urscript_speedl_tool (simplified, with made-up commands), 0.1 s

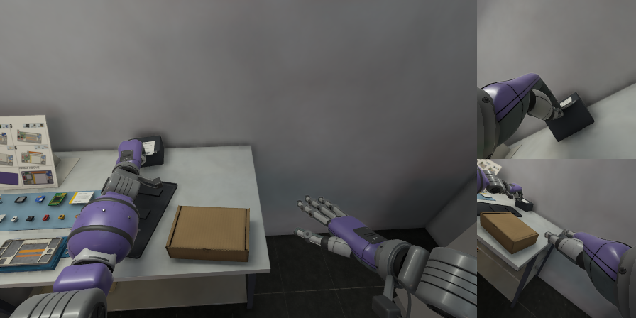R 172 446 225, -22 96 16, -26 -22 94, 49, tips 69 88 87, 34 146 93, 6 157 98, -23 148 93. L -316 474 570, -16 71 69, 16 71 -69, 0, tips 15 -41 125, 16 -57 126, 6 -43 74, -10 -40 66. Base. Camera 549, 0 65 76, 100 0 0

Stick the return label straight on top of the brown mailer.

right: speedl(in_tool([0.000, 0.000, 0.000, 0.00, 0.00, 0.00]), a=5)
right: rq_move(125)
right: set_thumb([0.000, 0.000, 0.000])
right: set_index([0.000, 0.000, 0.000])
right: set_middle([0.000, 0.000, 0.000])
right: set_ring([0.000, 0.000, 0.000])
left: speedl(in_tool([0.000, 0.000, 0.000, 0.00, 0.00, 0.00]), a=5)
left: rq_move(254)
left: set_thumb([0.010, -0.078, -0.034])
left: set_index([0.015, 0.078, -0.034])
left: set_middle([0.000, 0.000, -0.015])
left: set_ring([0.000, 0.000, -0.015])
set_base([0.000, 0.000, 0.00])
